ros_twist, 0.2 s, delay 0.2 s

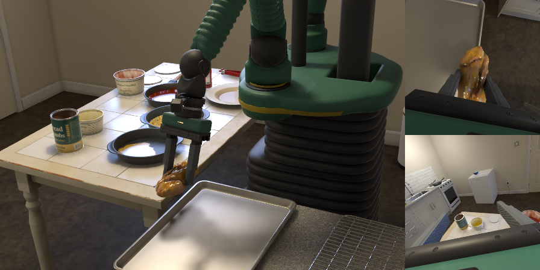R 486 -190 512, 85 46 -24, 46 -89 -7, 110. L 109 669 258, 5 35 -94, 99 -12 1, 50. Camera -459 1611 876, 42 -80 -42, -89 -45 -5

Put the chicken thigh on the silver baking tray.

right_twist: {linear: {x: -0.002, y: -0.001, z: 0.001}, angular: {x: 0.00, y: 0.00, z: 0.00}}
right_gripper: {position: 0.110}
left_twist: {linear: {x: -0.186, y: 0.108, z: -0.036}, angular: {x: 0.00, y: 0.01, z: 0.41}}
left_gripper: {position: 0.047}
